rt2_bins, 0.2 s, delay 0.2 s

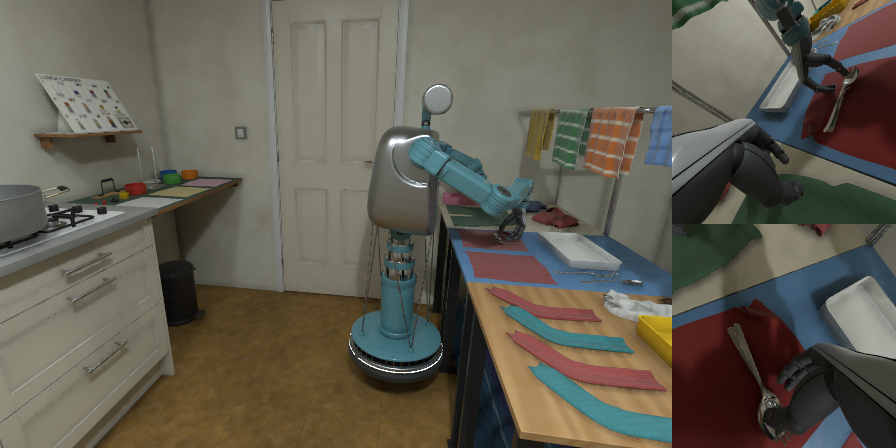R 445 -29 817, -59 -13 -79, 76 25 -61, 38, tips 15 21 124, 21 73 126, 4 73 126. L 420 210 874, 0 0 -100, -87 50 0, 18, tips 15 -24 124, 15 -70 126, 7 -43 74. Base. Camera 2 -1649 1322, -18 94 -29, 98 18 0

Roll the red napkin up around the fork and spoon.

0 128 128 130 128 125 128 153 128 128 128 128 128 128 128 128 128 128 128 128 128 128 128 208 128 128 128 128 128 128 128 128 128 128 128 128
